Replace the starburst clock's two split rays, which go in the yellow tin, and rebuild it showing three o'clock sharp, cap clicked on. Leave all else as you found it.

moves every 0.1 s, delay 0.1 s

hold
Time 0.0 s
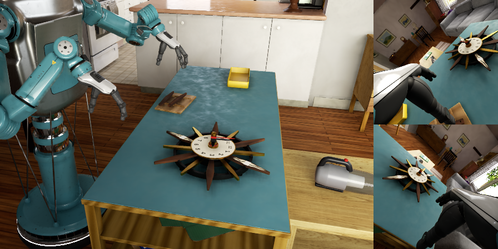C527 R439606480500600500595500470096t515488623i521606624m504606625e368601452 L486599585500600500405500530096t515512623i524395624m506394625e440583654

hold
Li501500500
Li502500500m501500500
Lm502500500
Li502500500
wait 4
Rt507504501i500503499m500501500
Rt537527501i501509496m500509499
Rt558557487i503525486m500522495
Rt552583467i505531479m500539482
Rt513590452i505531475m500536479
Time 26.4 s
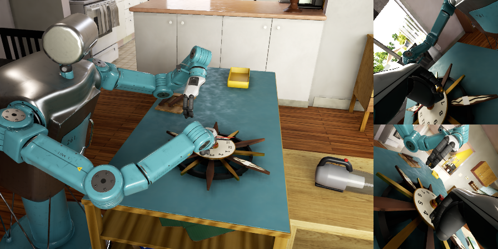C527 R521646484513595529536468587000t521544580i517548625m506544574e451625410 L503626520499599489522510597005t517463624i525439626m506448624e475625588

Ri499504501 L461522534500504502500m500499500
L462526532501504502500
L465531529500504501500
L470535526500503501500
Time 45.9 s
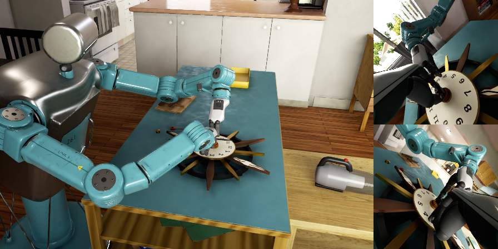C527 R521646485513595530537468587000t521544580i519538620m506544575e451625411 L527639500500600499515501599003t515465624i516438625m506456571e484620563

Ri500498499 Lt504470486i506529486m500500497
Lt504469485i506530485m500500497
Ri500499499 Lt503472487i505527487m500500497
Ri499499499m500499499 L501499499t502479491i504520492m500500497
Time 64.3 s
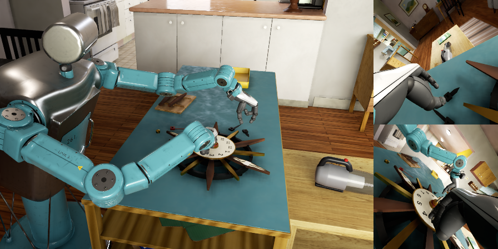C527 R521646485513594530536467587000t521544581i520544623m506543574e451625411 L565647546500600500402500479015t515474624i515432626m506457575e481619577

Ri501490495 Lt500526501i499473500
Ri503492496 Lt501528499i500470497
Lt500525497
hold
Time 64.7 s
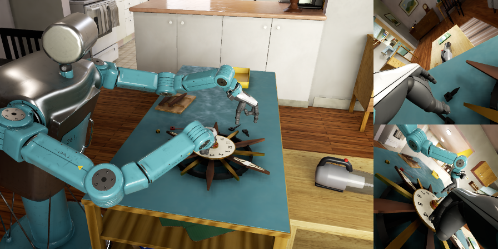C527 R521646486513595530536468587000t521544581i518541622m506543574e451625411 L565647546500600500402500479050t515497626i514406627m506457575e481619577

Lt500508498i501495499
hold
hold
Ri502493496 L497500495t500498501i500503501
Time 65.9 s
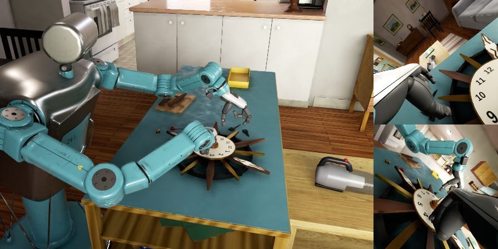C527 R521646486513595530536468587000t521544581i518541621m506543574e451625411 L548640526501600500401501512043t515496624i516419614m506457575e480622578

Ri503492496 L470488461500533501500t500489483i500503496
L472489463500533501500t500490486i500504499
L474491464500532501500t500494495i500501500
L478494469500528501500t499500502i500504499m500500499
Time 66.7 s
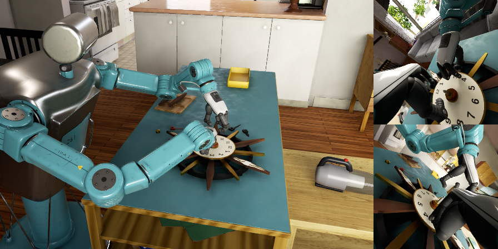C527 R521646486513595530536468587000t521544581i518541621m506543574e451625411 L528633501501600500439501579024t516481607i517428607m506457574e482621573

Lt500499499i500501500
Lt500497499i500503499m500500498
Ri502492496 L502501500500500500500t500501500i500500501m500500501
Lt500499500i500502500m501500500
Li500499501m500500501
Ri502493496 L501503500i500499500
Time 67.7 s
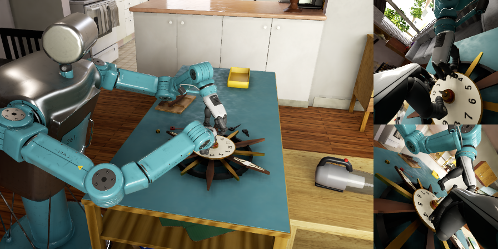C527 R521646486513595530536468587000t521544581i518541621m506543574e451625411 L527636500500600500441500581021t517478606i517428608m506457574e481623573

L501517500
Ri502494496 L501517499
Ri502493496 L501517499
Ri501495497 L501515500
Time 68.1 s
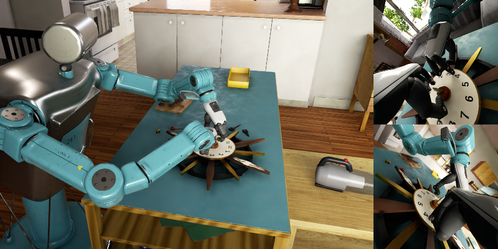C527 R521646485513595530536468587000t521544580i518541622m506543574e451625411 L528643500500600500441500581021t517478606i517428608m506457574e480626574

Ri501496498 L501512500
L501508499t500495500i500505500
L501506499
L501504500
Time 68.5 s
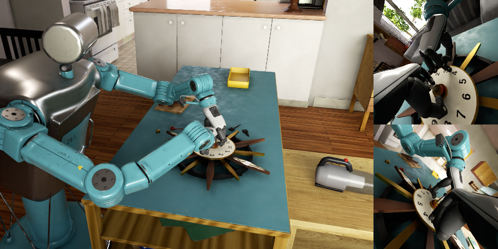C527 R521646485513595530536468587000t521544580i519542622m506543574e451625411 L528647500500600500441500581018t517476606i517430608m506457574e479628574

Ri500495497 Li500505500
Lt500499500i500505500
Ri501494497 Lt500498500i500500499
Lt500499499i501504498
Lt501492497i502510495m500500498
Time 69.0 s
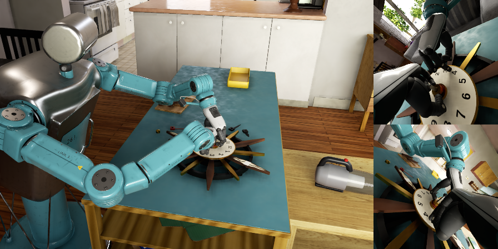C527 R521646485513595530536468587000t521544580i518542622m506543574e451625411 L528647500500600500441500581013t517473607i517433608m506457574e478629574

Lt501487494i503516492m500500497
Ri501494497 Lt502485494i504518491m500500497
L500501500500499501500t502484493i504519491m500500497
Ri501493497 L500501500500496501500m500500497
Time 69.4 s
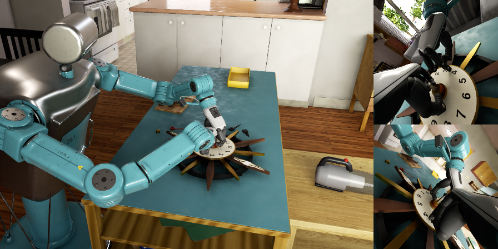C527 R521646485513595530536468587000t521544580i519542622m506543574e451624411 L528647500500600500440500580012t518472606i519433608m506457571e478629574

Ri501492496 L499502499500492500500m500500497
L499502499500484500500i499519489m500500497
Ri503492496 L499502499500477501500t501483492m500500497
L499502499500474501500
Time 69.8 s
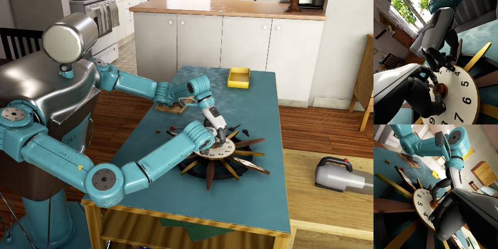C527 R521646485513595530536468587000t521544580i519540621m506543574e451624411 L528647500500600500427500568012t517472607i527435609m506456567e478629574

Ri502494497 L498502499500473500500t504483492m500500497
Ri502493497 L499502499500472500500e503500489
Ri502494497 L499501499500472500500
Ri502494497 L500501500501472500500t508484492i491517489m500499498
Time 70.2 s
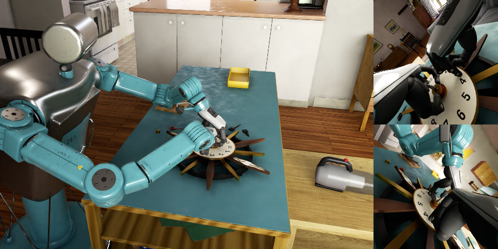C527 R521646485513595529536468587000t521543580i519540622m506543574e451624411 L527647500500600499406500535009t514471606i531437608m506456564e479630571

Ri501495497 L501501500501472500500t508486493i491516490
Ri501496497 L502501501500473500500i493517489
Ri500497498 L502501501500476500500t506484492i501517491m500499500
Ri498500499 L502502500500483500500i499517490
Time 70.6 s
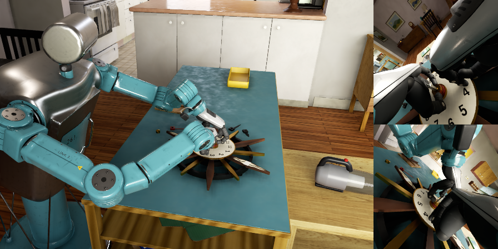C527 R521646485513595529536468587000t521544580i519541621m506543574e451625411 L527647500500600500400500496010t519471607i524436608m506455563e480631563

Ri498500500 L502501498500490500500i496517489
hold
Li500516490
Ri499498499
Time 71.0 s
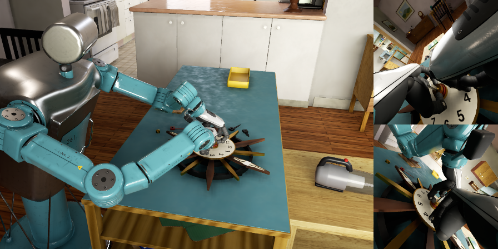C527 R521646485513595529536468588000t521544580i518541622m506543574e451625411 L527647501500600500401500483010t520471607i525436608m506455563e480631559

hold
hold
R500508499 Lt503487494i501512494m500500499
R500502498 Lt502492496i500508496m500499497
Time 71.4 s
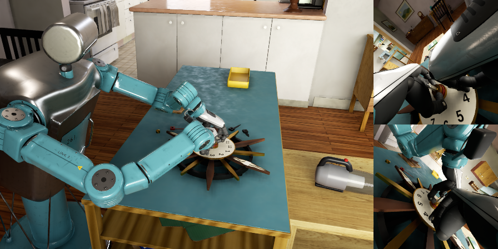C527 R521646485513595529536468588000t521544580i518542622m506543574e451625411 L527647500500600500401500484011t520471607i518436608m506455563e480631559

R500495499 Lt500496498i500504498
R500487499i500497498 Lm500500499
R498479497500502500500i498502501
R495477493499505502500i498506503
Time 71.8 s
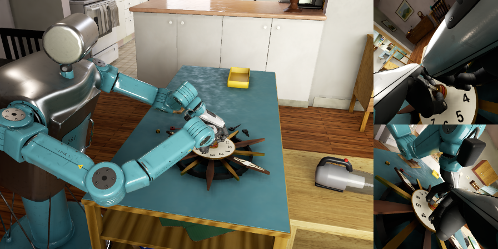C527 R521642484512595528537469588000t521544580i519540621m506543574e452623410 L527647500500600500401500484012t520472607i518436608m506454560e480631558

R487477483498510504500i498508504 Lt499496497m500500502
R478477473497514506500i499505502
R472481464496518507500
R469485460496521508500e477485459
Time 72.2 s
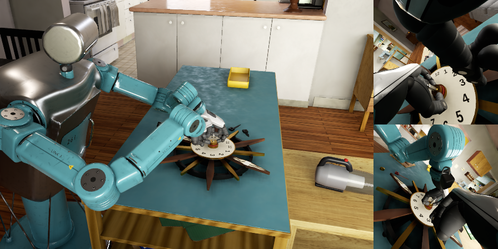C527 R514632476511597523552475581000t521544580i517547624m506543574e449618402 L527647500500600500401500484011t520472607i518436608m506454562e480631558

R468489459496521508500e474485461
R467491458495520507500
R467492458495520507500
R467493458495520506500
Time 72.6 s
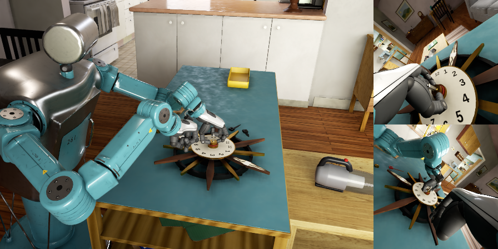C527 R499628458507599514577486563000t521544580i517548625m506543574e438612385 L527647500500600500401500484011t520472607i518436608m506454562e480631558

R467494458495518505500
R467494458495517505500
R467494458496516504500
R468493458496514504500 Lt498496497
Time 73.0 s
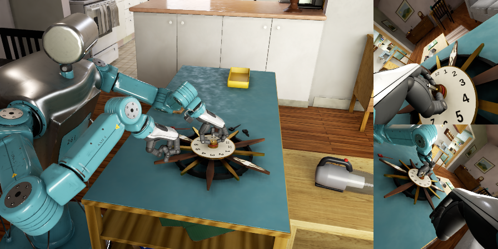C527 R485625440503600506591495540000t521544580i517548625m506543574e424607374 L527647500500600500401500484011t520472607i518436608m506454562e480631558

R469493459496512503500
R470493462497510502500e457487484
R474494467498507502500e460488488
R479494473499504502500
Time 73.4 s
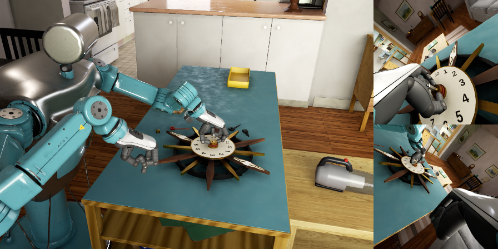C527 R471622423501600501597499524000t521544580i517548625m506543574e406603366 L527647500500600500401500484011t519472607i518436608m506454562e480631558

R485495480499502501500 L502501501
R490497486 L502501501500499501500
L501501501500494501500
R499500498 L501501501500487500500e503493492
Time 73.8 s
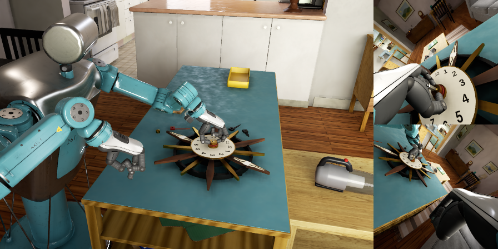C527 R465620415500600500598500522000t521544580i517548625m506543574e394600363 L527647500500600500402500482011t519472606i518436607m506454562e480631558

L501501499500478500500e512469496
L500501499500469501500e518444496
L500501500500463501500e516435488
L500501501500458501500e509440476
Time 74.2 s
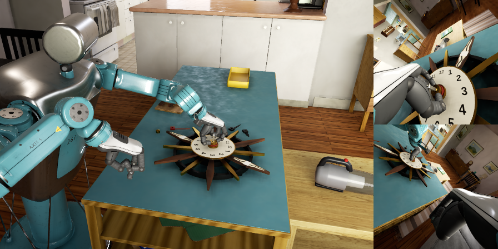C527 R465620415500600500598500522000t521544580i517548625m506543574e393600363 L526647500500600499414500448011t518471606i518435607m506454562e484619556

L500501501500461500500t500498499i501502500e503455470
R501500500 L501500501500470500500t499500500i500501500e499472476
L501500501500482500500t500501500i500499500e498485484
L501501501500490501500t500502500i499498500
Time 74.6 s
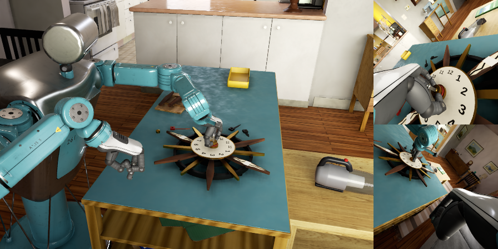C527 R465620415500600500598500522000t521544580i517548625m506543574e393600363 L526647500501600500449500414012t518472607i518435608m506454563e486600546

L501501501500500501500t500503500i499497500e500492500
L501501501500511501500t500503500i500497500e501485509
L501501501500526501500t499505500i499495500m500502504e501481523
L501501501500544501500t499505500m500501505
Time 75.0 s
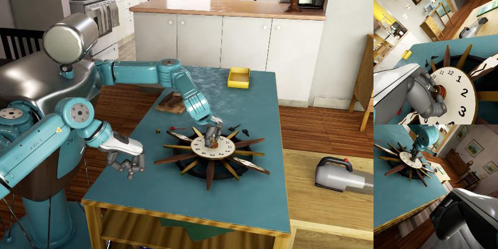C527 R465620415500600500598500522000t521544580i517548625m506543574e393600363 L527647500500600500443500418017t518475606i517432608m506454562e486595546

L501501501500556501500m500501508
L501501500500559501500i500499500m500502509e496494554
L501501500500559501500m500500508
L501500500499560501500t500499500m500500504
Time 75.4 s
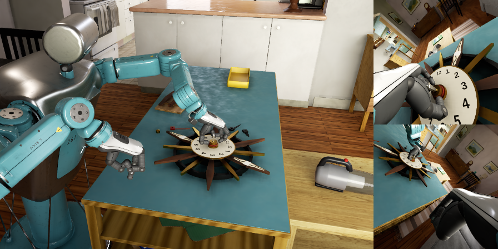C527 R465620415500600500598500522000t521544580i517548625m506543574e393600363 L527648500500600501402500482021t517479606i517429608m506457572e486591564

L501500499499557501500e489505542
L501500499499552500500
L501499499499549500500t500499500
L501500499499546501500
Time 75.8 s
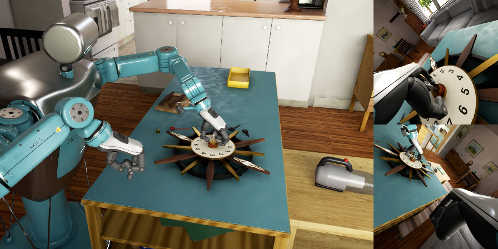C527 R465620415500600500598500522000t521544580i517548625m506543574e393600363 L527647500500600501419499559021t517478606i517429608m506456574e482593581

L502500499499543501500
L501500499500543500500
L501500498500545499500e507523483
L500500498500546500500e509530472
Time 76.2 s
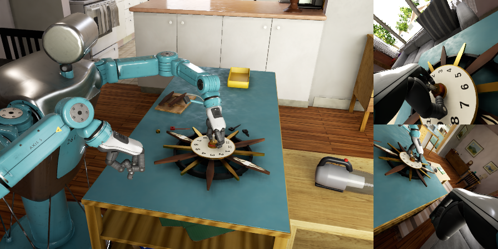C527 R465620415500600500598500522000t521544580i517548625m506543574e393600363 L528647500500600501470499595020t517478606i517429608m506456574e482598582

L499501499499535500500
L499500500499517500500
hold
hold
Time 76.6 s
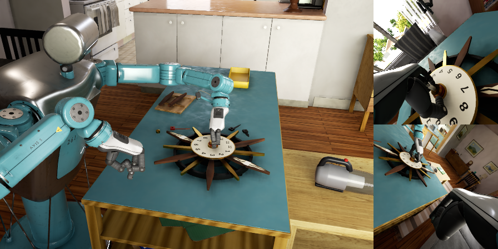C527 R465620415500600500598500522000t521544580i517548625m506543574e393600363 L528647499500600499509501600020t517478606i517429608m506456574e484606574

hold
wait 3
R500501499 L499500500
hold
hold
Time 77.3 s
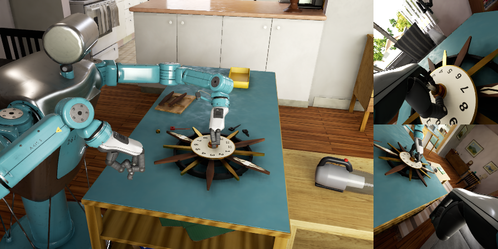C527 R465620415500600500598500522000t521544580i517548625m506543574e393600363 L527647499500600500509500600020t517478606i517429608m506456574e484606574

L500500500501501500500i500501500
L500500500501509500500t501495500i501505500
L500500500500517500500
L500500499500515500500i500505500
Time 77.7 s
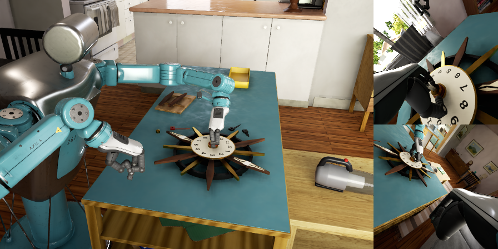C527 R465620415500600500598500522000t521544580i517548625m506543574e393600363 L527647499500600501518499598017t517476606i517431608m506456574e485606573

L500499499500509500500i500505500
L500499500500504500500t499502499i500501499
Lt499499499i500503498m500500498
Lt500496498i501505497m500500497
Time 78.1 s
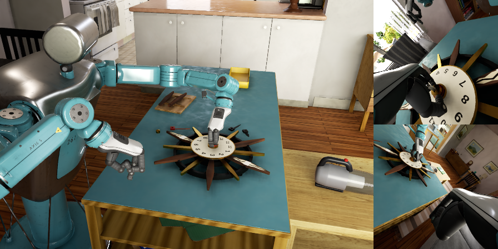C527 R465620415500600500598500522000t521544580i517548625m506543574e393600363 L527647499500600500530500595015t517475606i517434608m506457574e486606568

Lm500500497
Lt501495499i501506499m500500497
L500500501500495500500t500497500i501505499m500500497
L501500501500488500500m500500497
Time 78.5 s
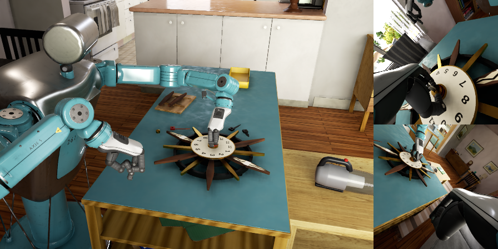C527 R465620415500600500598500522000t521544580i517548625m506543574e393600363 L527647499500600500529500596011t517472606i518435607m506456571e486606568

L501501502500476500500t500496499i501505498m500500497
L501501502500462500500i501506497m500500497
L500501502500453500500m500500497e490491534
L500501502500452500500i501506498m500500497
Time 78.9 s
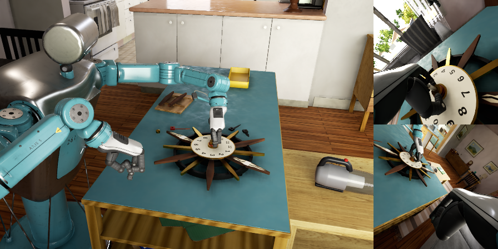C527 R465620415500600500598500522000t521544580i517548625m506543574e393600363 L528647499500600501488499599011t517472606i518435607m506456567e484606576

L499501502500453500500m500500497
L499501502499453500500e498495506
L499501502499451499500
L499501502500449499500m500499499
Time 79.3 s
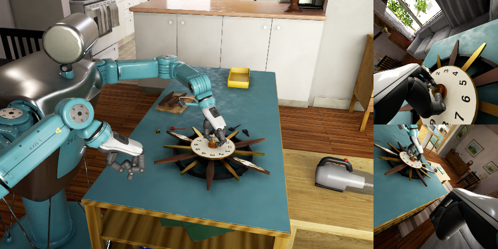C527 R465620415500600500598500522000t521544580i517548625m506543574e393600363 L527647500499600500427499569011t517471606i518435608m506456564e481602584

L499501501500445500500
L499501501500442500500e511496462
L499500501500441500500
L499500500501440500500e509498447
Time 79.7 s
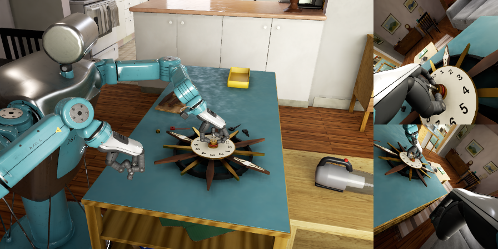C527 R465620415500600500598500522000t521544580i517548625m506543574e393600363 L527647500499600499400499495011t518471606i518435608m506455563e485601574

L499501500501440500500e505488444
L499501500501444499500t500497498i500504498e500475447
L499500500501456499500t500499500i500501500e496474459
L500500500500471500500t500501500i500499500e496483472
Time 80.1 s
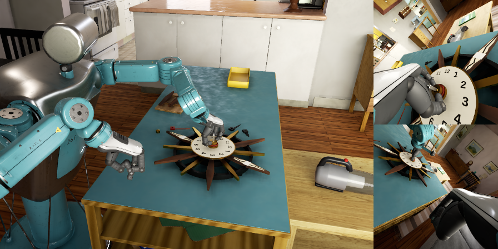C527 R465620415500600500598500522000t521544580i517548625m506543574e393600363 L526647500500600500435500424011t518472606i518436608m506455563e487595552

L500500501500484500500i500498500
Lt500503500i500498500e499495494
L501501500500506500500t500503500i500497500
L502500500499519500500t499506500i499494500m500501502
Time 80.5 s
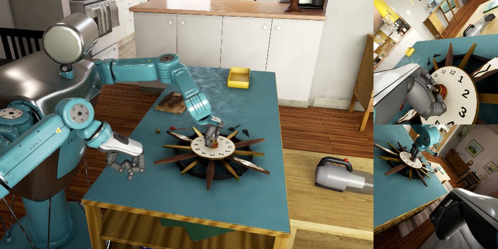C527 R465620415500600500598500522000t521544580i517548625m506543574e393600363 L526647500500600500452500412014t518474607i518434608m506455563e485591544

L502500501499537500500i499495500m500501506e501489534
L501500501500552501500t499502500m500502507
L500500500500558501500m500500507
L501500500500559501500m500500506
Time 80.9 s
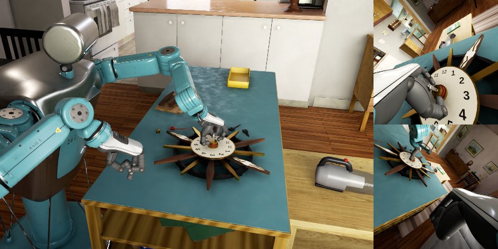C527 R465620415500600500598500522000t521544580i517548625m506543574e393600363 L527647500500600500411500454021t517479607i517428608m506457569e486587556

L501500499499560500500
L501500499499559500500
L501500499499553500500e490507536
L502500499499548501500
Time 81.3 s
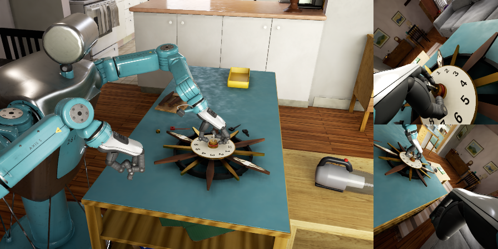C527 R465620415500600500598500522000t521544580i517548625m506543574e393600363 L527647500500600501407500537020t517478607i517428608m506457574e483589577

R500500500 L502500499499545501500
L502500500499544500500
L501500499500543500500
L501499499500544500500m500500501e506525488
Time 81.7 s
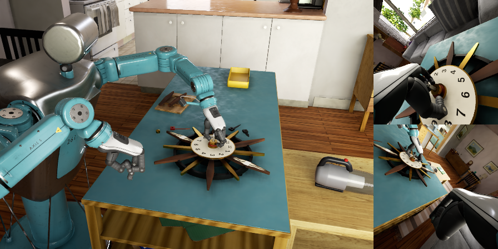C527 R465620415500600500598500522000t521544580i517548625m506543574e393600363 L528647500500600500448500586020t517478607i517428608m506457574e481593584

L500500498500547500500e508534478
L499501499500545500500t500496500i500504500
L499501499500537500500t500495500i500505500
L499499499500526500500i501505500
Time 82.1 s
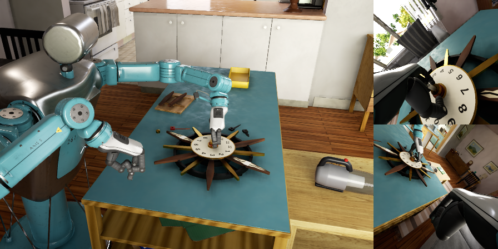C527 R465620415500600500598500522000t521544580i517548625m506543574e393600363 L528647499499600500509500600018t517477607i517430608m506457574e484604576

L500500499500515500500i501505500
L500500500500508499500t501498500i501505500
L500500500t500503499i500501499
Lt500500499i500502498m500500499
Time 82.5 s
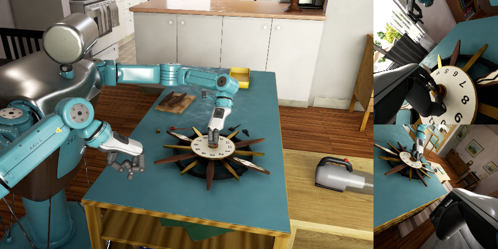C527 R465620415500600500598500522000t521544580i517548625m506543574e393600363 L527647499500600500530500596013t517473607i518434609m506457574e486605568

Lt500498498i501504497m500500497
Lt500496499i501505498
Lm500500497
L500500501500494500500t501496499i501506498m500500497
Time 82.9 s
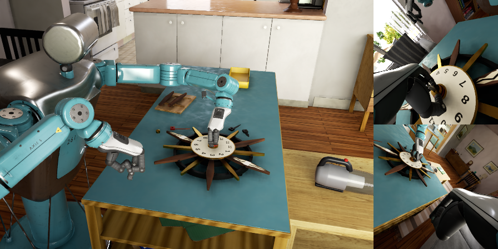C527 R465620415500600500598500522000t521544580i517548625m506543574e393600363 L527647499500600500529500596012t517473606i518435607m506457572e486605568

L501500501500486500500i501507498m500500497
L501500502500473500500t501496499m500500497
L500500502500460500500t500496499m500500497
L500500502500452500500m500500497
